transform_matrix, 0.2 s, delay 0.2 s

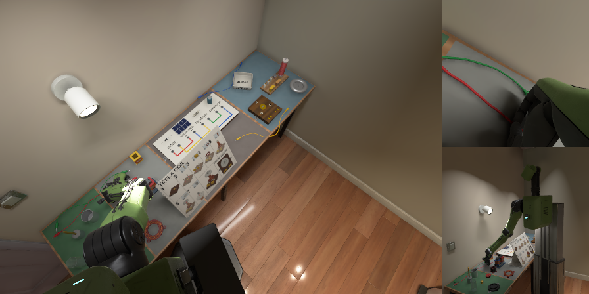R 180 -595 -3, -19 2 -98, -5 -100 -1, 0, tips 18 41 106, 19 53 107, 6 44 70, -10 41 62. Base. Camera -132 -45 1238, -19 -39 -90, -91 42 1
matrix: 0.981 -0.046 -0.186 0.180 -0.044 -0.999 0.018 -0.595 -0.187 -0.009 -0.982 -0.003; gripper: 0.000; thumb: 0.018 0.041 0.106; index: 0.019 0.053 0.107; middle: 0.006 0.044 0.070; ring: -0.010 0.041 0.062
base: 0.000 0.000 0.000

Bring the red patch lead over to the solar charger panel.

matrix: 0.981 -0.046 -0.186 0.179 -0.044 -0.999 0.014 -0.595 -0.187 -0.005 -0.982 0.000; thumb: 0.021 0.061 0.092; index: 0.023 0.034 0.094; middle: 0.006 0.044 0.065; ring: -0.010 0.041 0.059
